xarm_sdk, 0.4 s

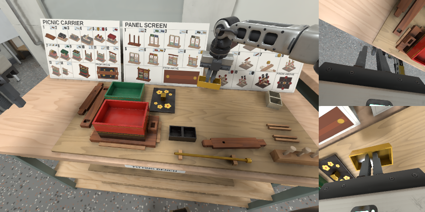R 559 -314 101, 1 0 -100, -43 -90 0, 7. L 439 330 194, -1 0 -100, 0 -100 0, 24. Base. Head -10 46. Camera 119 -14 446, 68 -12 -72, -17 -98 0
right.set_servo_cartesian([559.1, -313.7, 100.8, -179.7, -0.4, -25.6])
right.set_gripper_position(53)
left.set_servo_cartesian([438.9, 330.1, 193.7, 179.7, 0.4, 0.1])
left.set_gripper_position(187)
base.move(0.0, 0.0, 0.0)
head.move(-10.0, 46.0)

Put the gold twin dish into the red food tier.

right.set_servo_cartesian([524.1, -212.4, 141.3, -179.7, 0.1, -48.7])
right.set_gripper_position(3)
left.set_servo_cartesian([439.0, 330.3, 193.5, 179.7, 0.4, 0.1])
head.move(-10.1, 46.0)
